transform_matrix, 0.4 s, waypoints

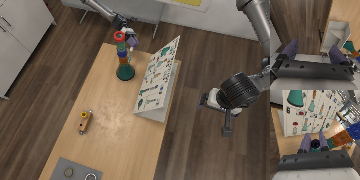R 225 -182 160, 54 81 -22, 67 -26 69, 25. L 561 277 388, 0 0 -100, 0 -100 0, 94. Base. Camera 828 97 991, -35 -18 -92, -37 93 -4
right matrix: -0.505 0.674 0.539 0.225 0.518 -0.263 0.814 -0.182 0.691 0.690 -0.217 0.160; gripper: 0.025
left matrix: 1.000 0.000 0.000 0.561 0.000 -1.000 0.000 0.277 0.000 0.000 -1.000 0.388; gripper: 0.094
base: 0.000 0.000 0.000

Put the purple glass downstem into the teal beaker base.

right matrix: -0.504 0.674 0.539 0.232 0.518 -0.263 0.814 -0.183 0.691 0.690 -0.217 0.153; gripper: 0.019
